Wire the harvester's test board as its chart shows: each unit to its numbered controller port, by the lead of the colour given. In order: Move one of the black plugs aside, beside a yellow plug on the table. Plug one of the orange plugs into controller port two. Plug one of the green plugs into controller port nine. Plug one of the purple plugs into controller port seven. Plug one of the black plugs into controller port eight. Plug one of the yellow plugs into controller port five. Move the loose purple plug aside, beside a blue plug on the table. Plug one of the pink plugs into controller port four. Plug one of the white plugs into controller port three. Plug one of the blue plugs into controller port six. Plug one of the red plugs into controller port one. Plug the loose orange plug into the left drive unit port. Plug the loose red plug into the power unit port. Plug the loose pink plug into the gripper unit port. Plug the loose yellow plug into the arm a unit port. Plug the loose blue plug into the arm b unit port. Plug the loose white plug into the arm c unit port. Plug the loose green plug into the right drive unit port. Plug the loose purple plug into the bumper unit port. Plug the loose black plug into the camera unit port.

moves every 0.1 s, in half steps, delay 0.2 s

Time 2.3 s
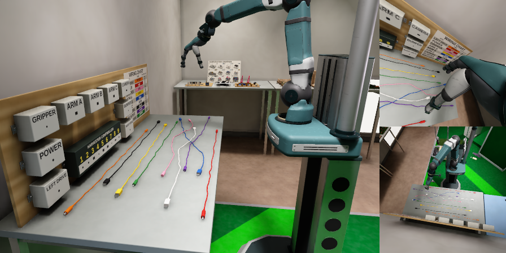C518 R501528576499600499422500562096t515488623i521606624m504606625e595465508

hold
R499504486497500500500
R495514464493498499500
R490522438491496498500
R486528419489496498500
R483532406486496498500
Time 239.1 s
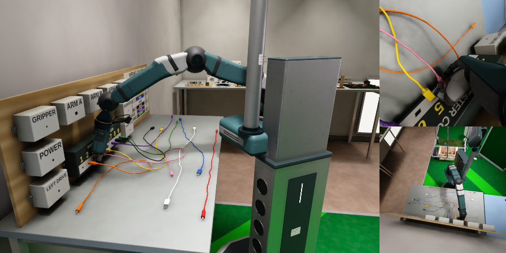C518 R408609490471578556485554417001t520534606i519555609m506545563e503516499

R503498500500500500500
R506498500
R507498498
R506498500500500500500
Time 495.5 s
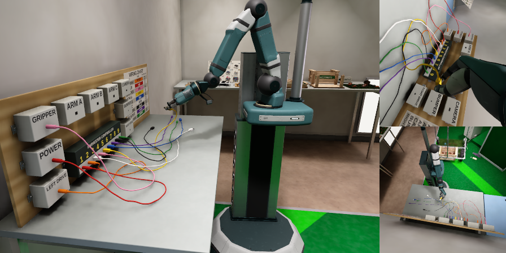C518 R474574549428554544448500415003t515533625i516558626m507544563e571468560

R468488433502486501500
R462484419502484501500
R459482409500482503500
R459482404500482503500
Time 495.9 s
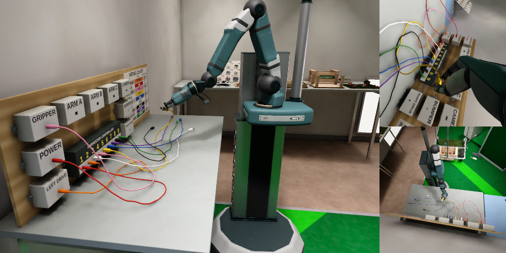C518 R469572540426554540453500412003t515533625i516558626m507544563e569468558

R458482402499484502500
R459482404499484502500
R459482404500484503500
R459482404500486503500
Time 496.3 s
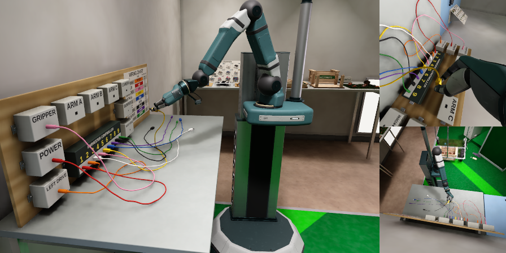C518 R460568521421553531464500407003t515533625i516558626m507544563e564471553

R459482404500486503500
R459482404500486503500
R458482402500488503500
R458482402499488502500
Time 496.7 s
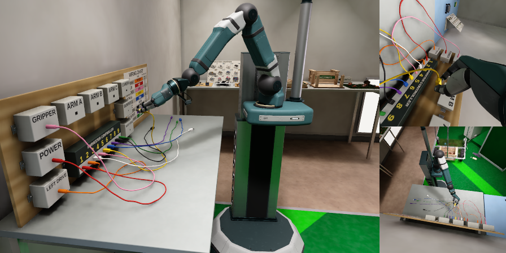C518 R450564501417551523474500404003t515533625i516558626m507544563e558475547

R459482404499490502500
R459482404500490503500
R455482405500490503500
R448484410500492503500
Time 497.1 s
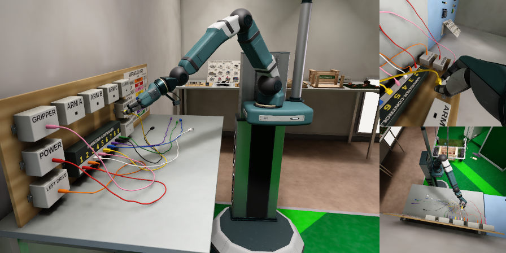C518 R440561481415550516482500402003t515533625i516558626m507544563e551481539

R434488432
R422492456499500502500
R425496477499504502500
R440498490
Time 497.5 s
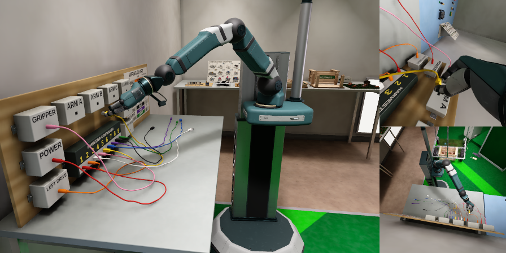C518 R428557464414549512487501401003t515533625i516558626m507544563e542492530

R466498497
hold
R500500500
hold
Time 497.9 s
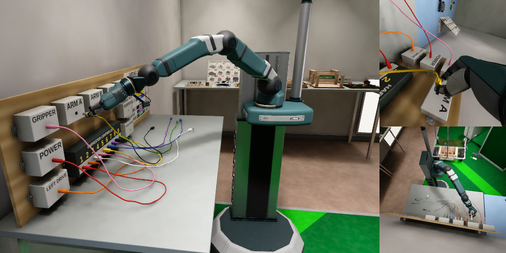C518 R415557461414549513485500401003t515533625i516558626m507544563e534502527

hold
hold
hold
hold
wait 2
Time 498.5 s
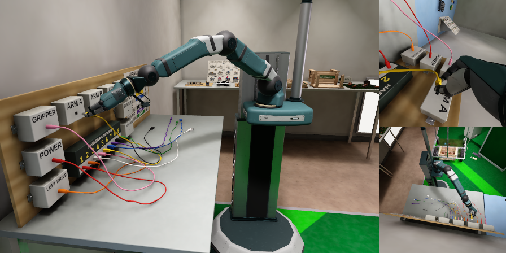C518 R415557460414549513485500401003t515533625i516558626m507544563e534502527

hold
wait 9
R490500502489506498500
R480498504480510499500
R476498503482508500500
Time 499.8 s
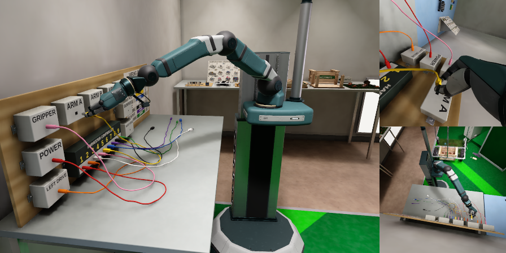C518 R415557460414549513485500401003t514533625i516558626m507544563e534502527

R477498502487506499500
R482500503
R486498501497502500500
R493502499
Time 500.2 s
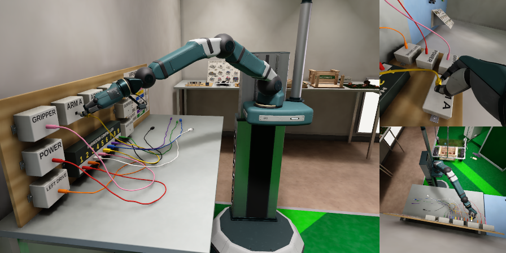C518 R411557461415551512479488403003t514533625i516558626m507544563e532505527

R496502499
R495502496
R495502496
R494500500
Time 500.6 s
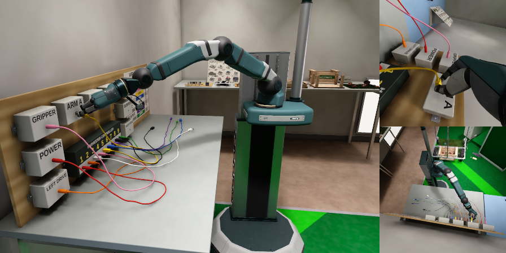C518 R409557461415551513478487403003t515533625i516558626m507544563e531507527

R495498503
hold
hold
R496500499
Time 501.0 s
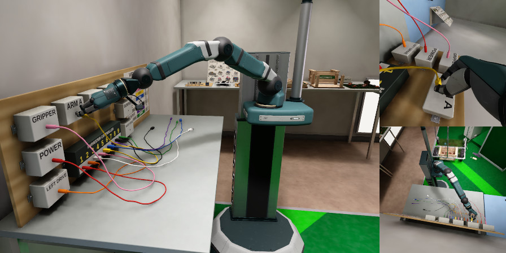C518 R408557461415551513478487403003t515533625i516558626m507544563e531508527

R495500496
R497498497
R497496500
R497498503
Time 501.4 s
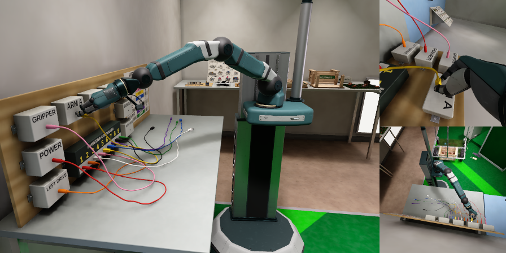C518 R408557461415551513478487403003t516533625i516558626m507544563e530508527

R498500506
R496502507
R496504507
R496506505
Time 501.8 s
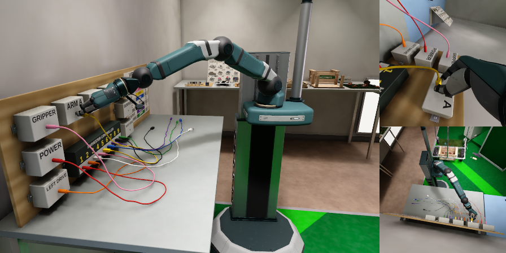C518 R408556461415551513478487403003t515533625i516558626m507544563e531507527

R496506502500500500500
R496506499
R494502498
R495500496
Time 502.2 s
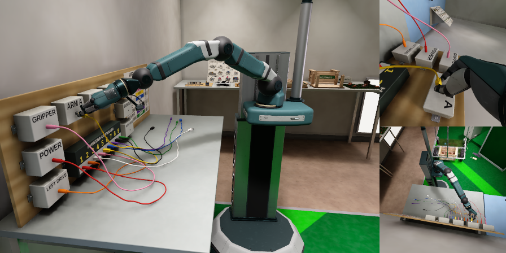C518 R409557461415551513478487403003t515533625i516558626m507544563e531507527

R495498496
R494498500
R495498503
R495500503
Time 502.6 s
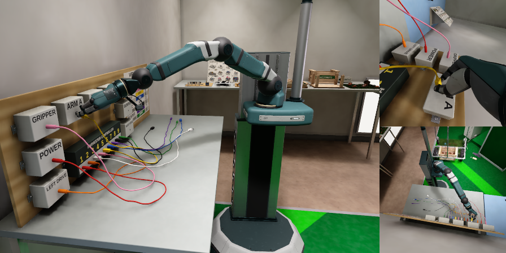C518 R408557461415551513478487403003t516533625i516558626m507544563e530508527

hold
hold
R496498505498502493500t500518494i503482494m500501500
R495494506496506483500
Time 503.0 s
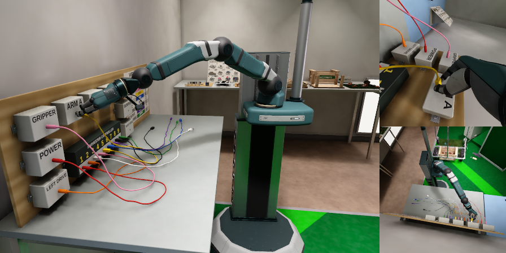C518 R408557461415551513478487403003t516533625i516558626m507544563e530508527

R495494506494506482500
R495494506496506486500
R492498506498504490500
R491500508
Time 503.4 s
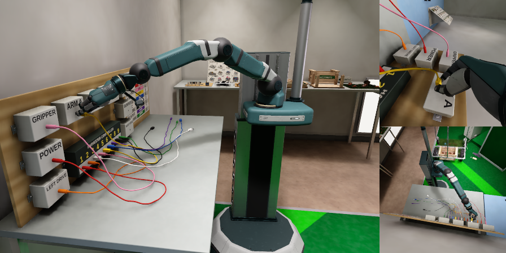C518 R408556461421560514473487404003t514534625i516559626m507545563e530508527

R491500508500502500500
R488498508
hold
R491500508
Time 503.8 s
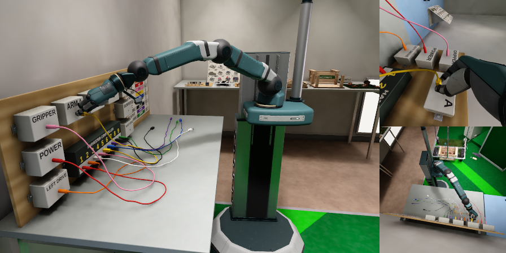C518 R408556462423562515472487405003t514534625i516559627m507545563e529510527

hold
hold
Rt504518494i503481493
R493502508
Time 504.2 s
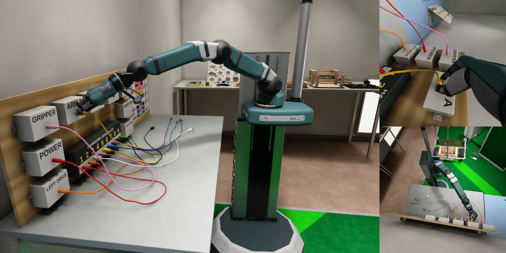C518 R407556462423562515472487405003t513534625i516559627m507545563e529511527

R496502507
R498504506
R496504507
hold
R493502508
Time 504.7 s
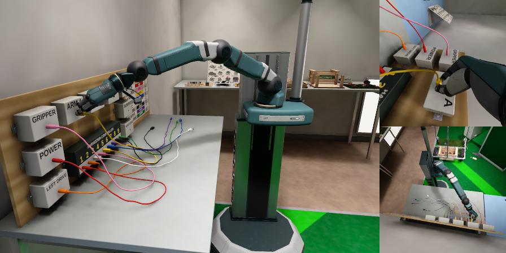C518 R407556462423562515472487405003t513534625i515559627m507545563e529510527

R491502511
R490502512
hold
hold
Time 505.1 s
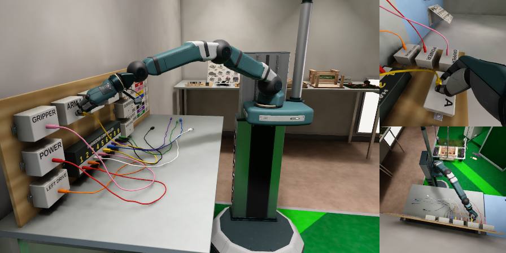C518 R407556462423562515472487405003t514534625i515559627m507545563e529510527

R491500508
hold
R490504505
R491506508
R491506511
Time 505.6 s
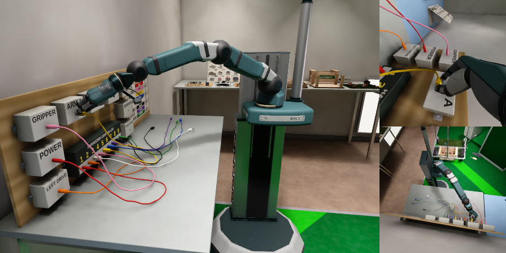C518 R407556462423562515472487405003t514534625i516559626m507545563e529511527

hold
R488502511t504517495
hold
R488502511
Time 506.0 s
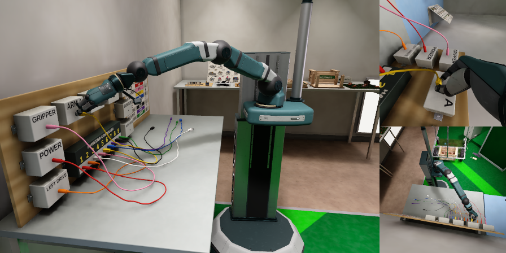C518 R407556462423562515472487405003t514534625i516559626m507545563e529511526

hold
R488504511
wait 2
R495502506
R500502500t503513496i502485495
R500502500500500500500t501505499i501495499
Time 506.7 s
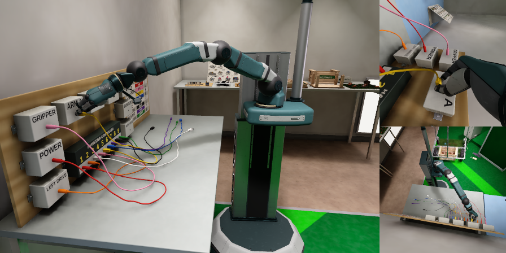C518 R407556462423562515472487405003t514534625i516559626m507545563e528511526

Rt501499500i500501500
Rt501497500i500503500
Rt500495500i499505500
R499500502t501493499i499507498m500498503
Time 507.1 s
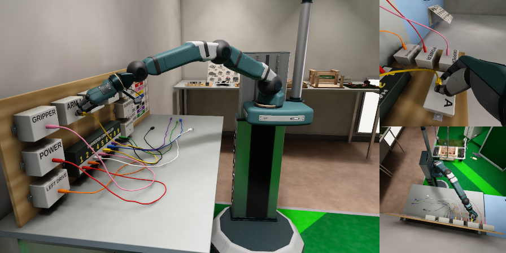C518 R407556462423562515472487405005t514532625i516560627m507545563e529511526

Rt500497499m500499503
Rt501500500i500502499m500499507
R503500500502498501500i500499500m500500504
R513502501508494507500
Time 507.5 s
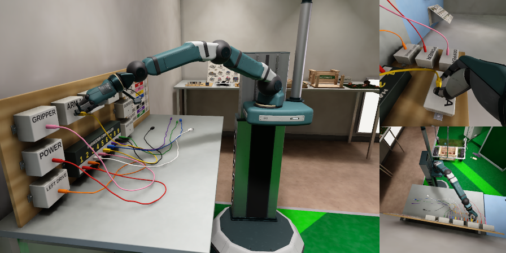C518 R407556462423562515472487405013t515527624i515567625m507544566e529511527

R525504498515488513500m500500502
R531502498521486516500
R531504498521486516500i500499500m500500502
R518504497512490510500m499500502
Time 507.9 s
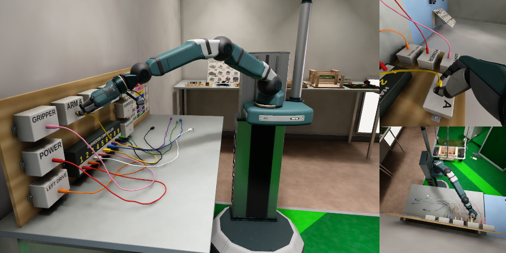C518 R410556461418555514478493403011t515529625i515566625m507543570e531507527

Rm499500502
R500500500m500500502
Rt500506500i500495500m500500503
hold
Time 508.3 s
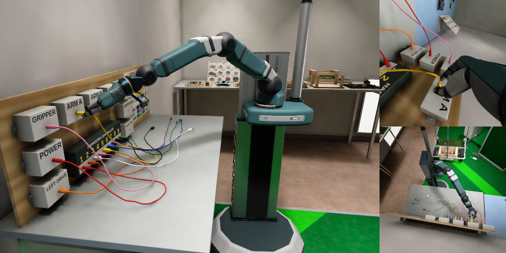C518 R413557461414549514484500401011t515529625i515565625m506543572e534503527

R500500500500500500500t500506500i501495500
Rt500506500i501494500
Rt500506500i501495500
Rt500506500i501495500
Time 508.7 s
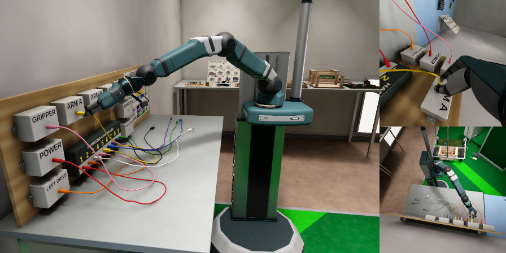C518 R413557461414549514484500401002t515535625i516560626m506543575e534503527

Rt500506500i501494500
Rt501507498i501493498m500500499
Rt501514495i502486495m500500497
R499500502t502520492i503480492
